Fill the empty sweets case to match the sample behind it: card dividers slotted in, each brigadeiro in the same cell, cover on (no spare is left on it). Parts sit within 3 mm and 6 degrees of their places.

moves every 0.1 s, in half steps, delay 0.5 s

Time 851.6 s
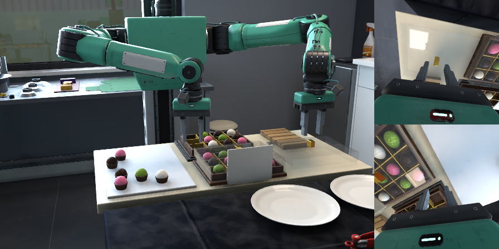C516 R499589526501600500400501510039e410515548 L592586529500600500403500475040e618510616

R432502435
R435504441e486504503
R448506453
R467506468
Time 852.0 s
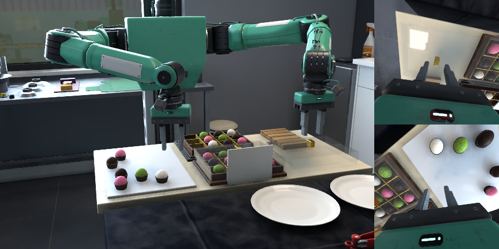C516 R484590510501600500400501510039e400517549 L592586529500600500403500475040e618510616

R483506483
hold
hold
hold
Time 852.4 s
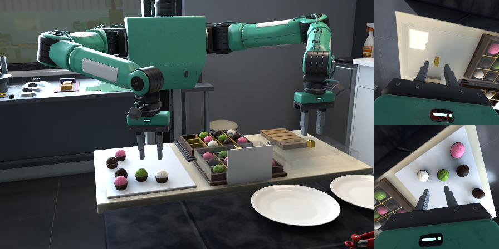C516 R470592495501600501401501510039e394518549 L592586529500600500403500475040e618510616

R499498501
hold
hold
hold
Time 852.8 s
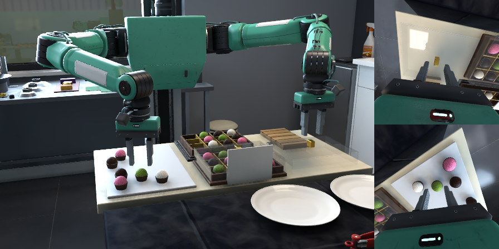C516 R465593490501600500401501510039e394519549 L592586529500600500403500475040e618510616

hold
hold
R500500503
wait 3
R497512503
R499526504
R499530504
R499524501
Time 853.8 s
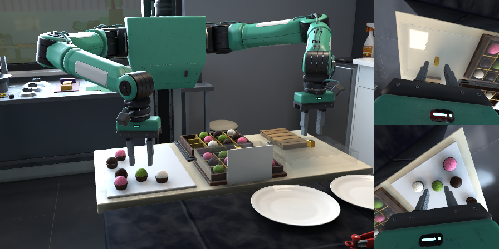C516 R465593491500600500401500510039e394519549 L592586529500600500403500475040e618510616

R499512501
hold
hold
R499498501500500500497
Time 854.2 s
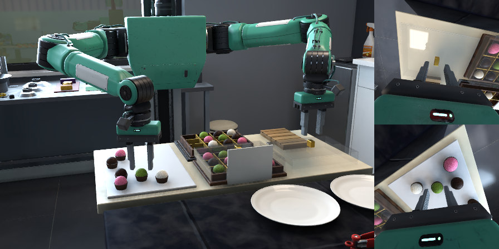C516 R466597491501600500401501510039e394521549 L592586529500600500403500475040e618510616

R499498501500500500496
R497498503500500500497
hold
R499500501499500499497
hold
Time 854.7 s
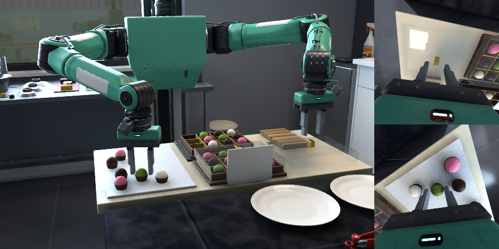C516 R466600491500600500401500510039e395523549 L592586529500600500403500475040e618510616

R499500501500500500500
hold
R502490504
R504474510
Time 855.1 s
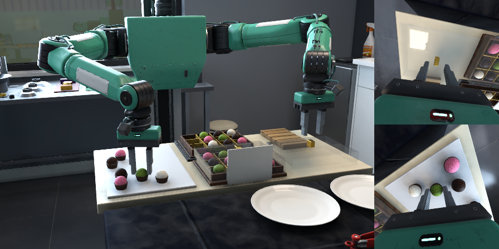C516 R465600491500600500401500510033e394523549 L592586529500600500403500475040e618510616

R518462525
R537462549
R551468565
R558476572
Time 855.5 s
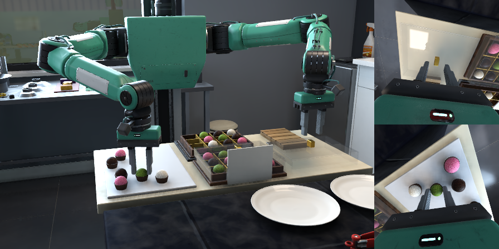C516 R465600491501600500401501510032e394523549 L592586529500600500403500475040e618510616

R560482576
R560484576
R560486576e535486495
R560488579
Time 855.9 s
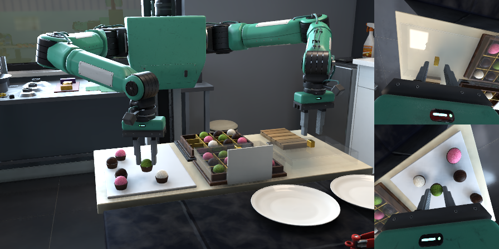C516 R470593497501600500401501510032e394519549 L592586529500600500403500475040e618510616

R559488578
R558488575
R553494567
R541502553
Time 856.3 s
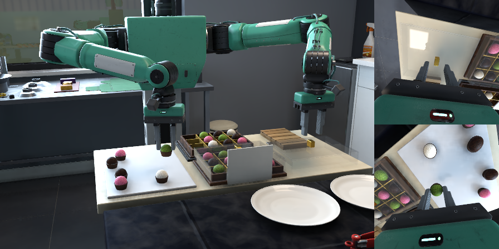C516 R483589513500600500401501510032e397516549 L592586529500600500403500475040e618510616

R528510540
R522518532
R516526524
R510532518
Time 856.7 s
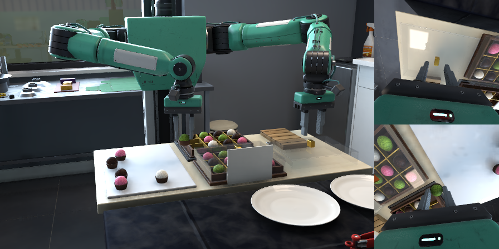C516 R496587530500600500401500510032e406513548 L592586529500600500403500475040e618510616

R506532511
R502530504
R499520501
R497508503
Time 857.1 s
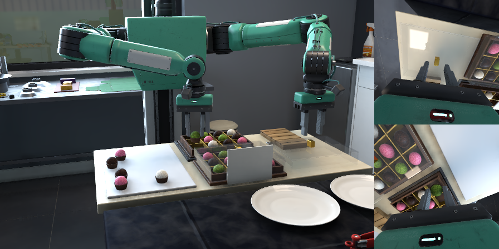C516 R504589540500600500401500510032e412514548 L592586529500600500403500475040e618510616

hold
hold
hold
hold
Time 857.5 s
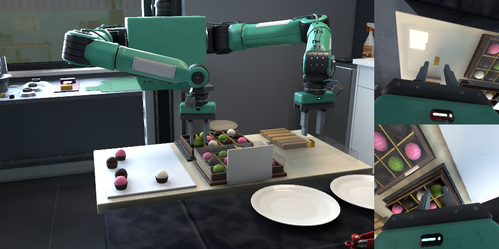C516 R506597542500600500401500510032e415518548 L592586529500600500403500475040e618510616

hold
R497498500
hold
hold
hold
R499498501500500500507
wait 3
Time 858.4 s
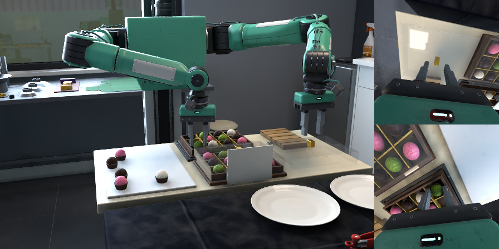C516 R506598542501600500401501510032e415519548 L592586529500600500403500475040e618510616

R496490502
R492474500
R474462498
R448462494e453474503
R425470489e434478506
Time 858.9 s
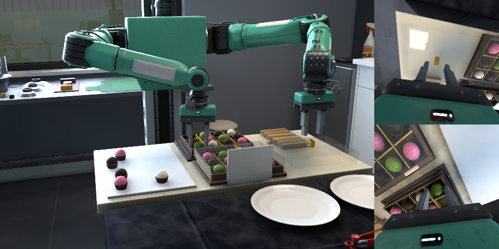C516 R506598542500600500401500510039e415519548 L592586529500600500403500475040e618510616

R411486487e418488511
R406498485
R406500485
R406502485
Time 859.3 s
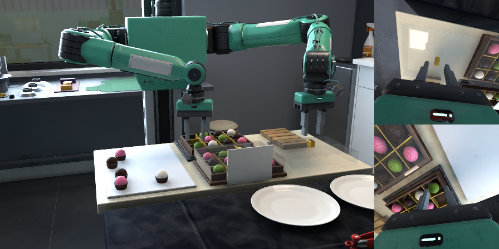C516 R502592541500600500401500510039e412516548 L592587529500600500403500475040e618510616

R406504485
R406504485
R405504487e426498532
R408504487
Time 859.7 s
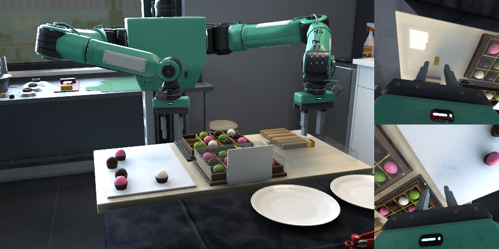C516 R483590538501600500401501510039e394513550 L592586529500600500403500475040e618511616

R418504488
R435506490
R456508494
R477508498
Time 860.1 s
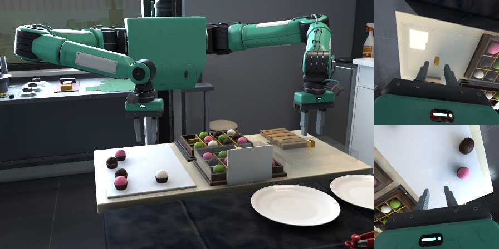C516 R462591534501600500401501510039e375514555 L592586529500600500403500475040e618510616

R492502500
hold
hold
hold
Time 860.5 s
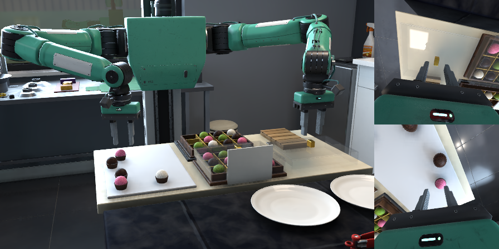C516 R446592531501600500401501510039e361514562 L592586529500600500403500475040e618510616

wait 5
R500514503
R500528503
R499530501
R500524500
R500512500
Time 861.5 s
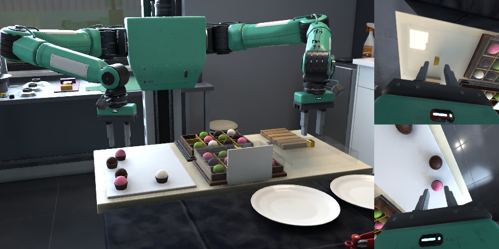C516 R444593530500600500401500510039e359514564 L592586529500600500403500475040e618510616

R499502501
hold
R500498503500500500497
hold
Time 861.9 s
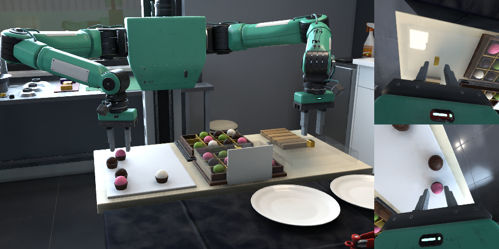C516 R444598530500600500401500510039e360517563 L592586529500600500403500475040e618510616

R499498501500500500497
hold
R499500501500500500497
hold
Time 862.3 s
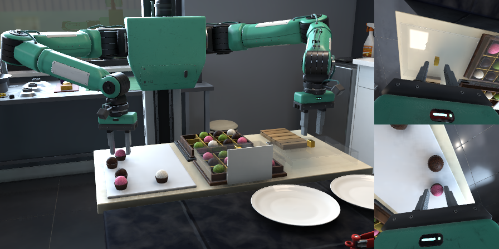C516 R444600530500600500401500510039e360518563 L592586529500600500403500475040e618510616

hold
hold
R504492504499500499497
R514482511499500499496
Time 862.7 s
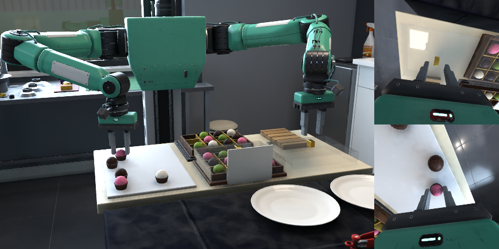C516 R444600530500600500401500510032e360518563 L592586529500600500403500475040e618510616

R532472522500500500508e524480487
R556472537e542480476
R572474546
R578478552
R581482552
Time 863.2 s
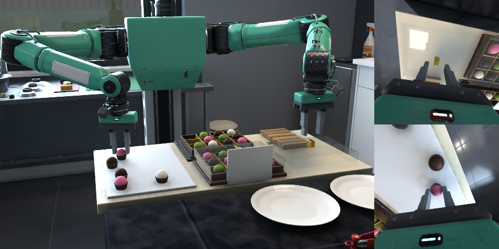C516 R445599531501600500401501510030e360517563 L592586529500600500403500475040e618510616

R581484552
R579482553
R579482553e579490475
R581484552
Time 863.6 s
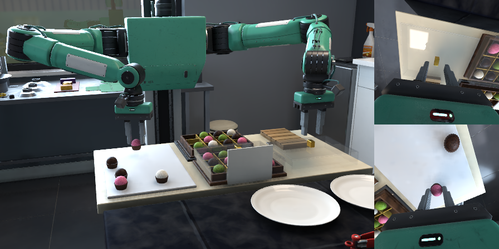C516 R458593539500600500400500510030e367514559 L592586529500600500403500475040e618510616

R579486550
R568492545
R553500537
R539508529
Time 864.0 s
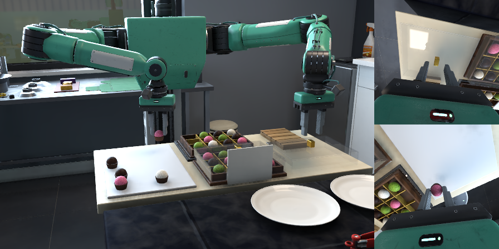C516 R476590551500600500400500510030e382513553 L592586529500600500403500475040e618510616

R530514523
R523522516
R517530514
R509532508
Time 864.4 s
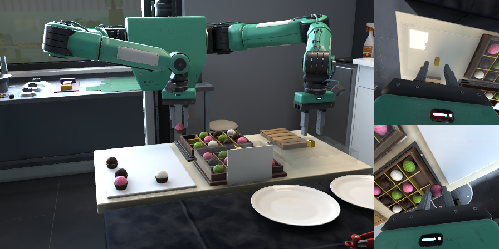C516 R490588561500600500401500510030e400511549 L592586529500600500403500475040e618510616

R503530503
R499522501
hold
hold
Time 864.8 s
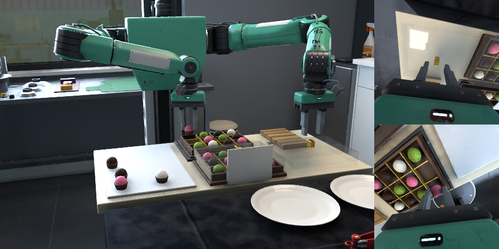C516 R499592566500600500400500510030e409514548 L592586529500600500403500475040e618510616

hold
hold
hold
hold
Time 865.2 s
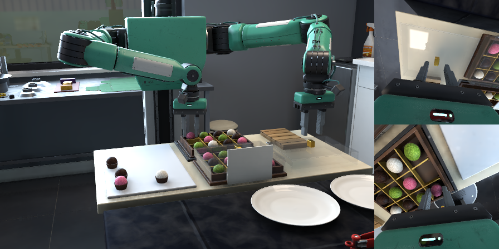C516 R500598567500600500400500510030e411518548 L592586529500600500403500475040e618510616

R496498502
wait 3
R499498501500500500510
R499498501500500500509
hold
hold
R497490500e500486500
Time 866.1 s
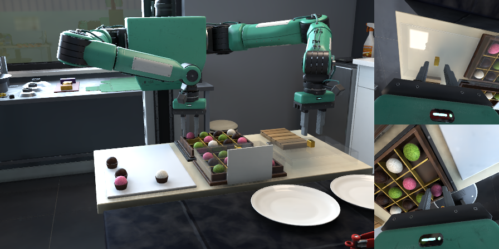C516 R499598567500600500400500510030e411518548 L592586529500600500403500475040e618510616

R494472497e496476502
R478460485e477480503
R452462466
R434470448
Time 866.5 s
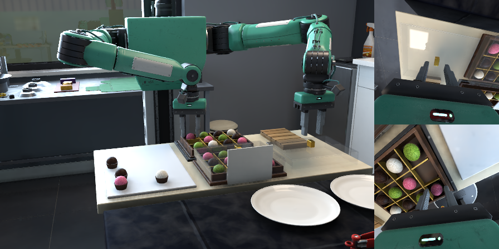C516 R500598567500600500400500510039e411518548 L592586529500600500403500475040e618510616

R425486440
R425498437
R425502437
R422502437e435500519
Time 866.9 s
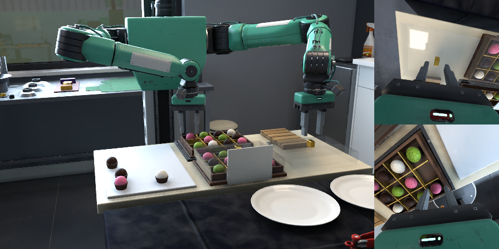C516 R498593565500600500400500510039e408514548 L592587529500600500403500475040e618510616

R422502437e440498520
R423502438
R422504437
R422504437
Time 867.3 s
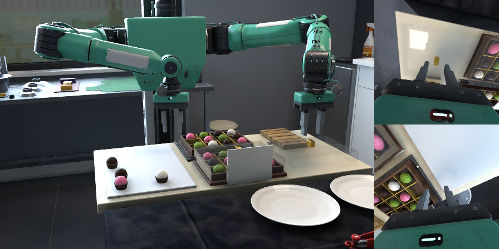C516 R483589552501600500400501510039e391512550 L592586529500600500403500475040e618510616

R422502437
R425502440
R432504444
R444506455e482502510
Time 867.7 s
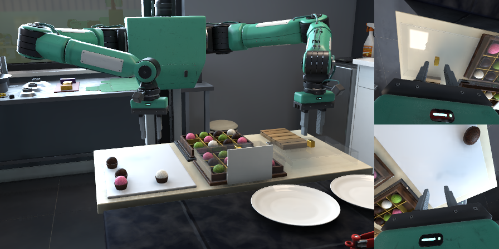C516 R466590537501600500400501510039e376513555 L592586529500600500403500475040e618510616

R462508470
R480506484
hold
hold
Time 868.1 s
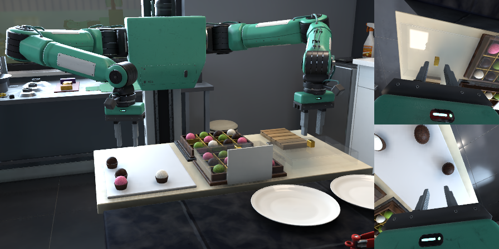C516 R449591522501600500400501510039e365514560 L592586529500600500403500475040e618510616

hold
R499498501
hold
hold
